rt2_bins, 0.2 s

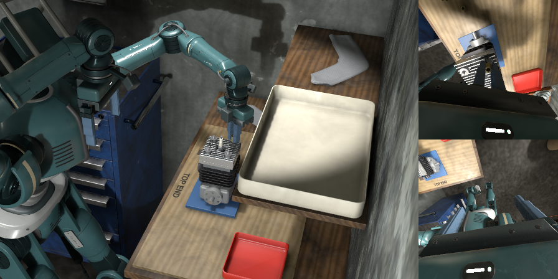R 311 -166 527, 0 0 -100, 0 -100 0, 110. L 503 285 223, 1 0 -100, 84 -54 1, 13. Base. Camera 799 -1071 1240, -21 77 -60, 96 29 3

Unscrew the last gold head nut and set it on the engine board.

0 128 128 128 128 128 128 0 128 128 129 127 129 208 255 128 128 128
